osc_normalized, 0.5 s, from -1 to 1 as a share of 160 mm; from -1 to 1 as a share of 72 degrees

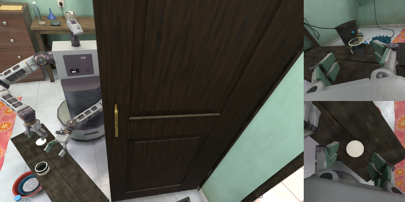R 463 -359 484, 1 1 -100, -55 -84 -2, 90. L 632 -258 463, 78 -58 -25, -60 -80 0, 100. Camera 1437 15 1562, -68 36 -64, 37 92 12

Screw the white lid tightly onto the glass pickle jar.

[-0.002, -0.018, -0.059, -0.007, 0.003, 0.039, -0.61, -0.019, -0.049, -0.034, -0.005, -0.018, -0.008, -0.78]
